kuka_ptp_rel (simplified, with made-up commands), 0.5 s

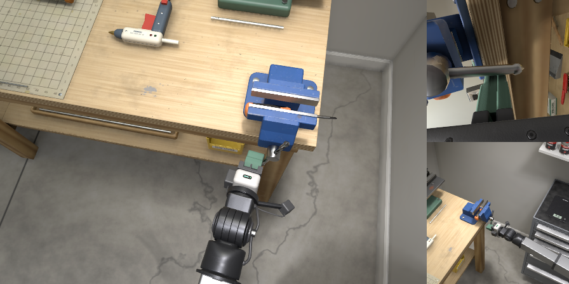R joints 51 91 208 222 -5 -17 -87, 660 -891 -6, 59 -76 -27, -19 19 -96, 0. Camera 473 -677 790, 32 -18 -93, -55 -83 -3

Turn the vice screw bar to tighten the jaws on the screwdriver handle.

PTP_REL {A1 4.89, A2 1.27, A3 7.2, A4 6.9, A5 14.84, A6 -1.62, A7 -15.43}
